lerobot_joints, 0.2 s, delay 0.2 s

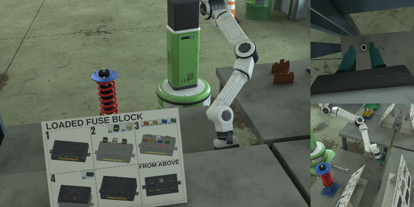R joints -7 74 121 65 128 46 -82, 997 -215 75, 47 -3 -88, -7 -100 -1, 33. Torso joints 374. Base. Camera 1956 -813 1079, -82 24 -53, 30 95 -4
{"j1.pos": -7.0, "j2.pos": 73.7, "j3.pos": 121.2, "j4.pos": 65.1, "j5.pos": 127.7, "j6.pos": 46.2, "j7.pos": -82.0, "grip.pos": 36, "t1.pos": 373.7, "forward.pos": 0.0, "left.pos": 0.0, "turn_left.pos": 0.0}

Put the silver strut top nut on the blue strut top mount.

{"j1.pos": -3.5, "j2.pos": 70.5, "j3.pos": 121.2, "j4.pos": 56.7, "j5.pos": 125.9, "j6.pos": 42.7, "j7.pos": -78.9, "grip.pos": 36, "t1.pos": 373.7, "forward.pos": -0.1, "left.pos": 0.2, "turn_left.pos": 0.0}
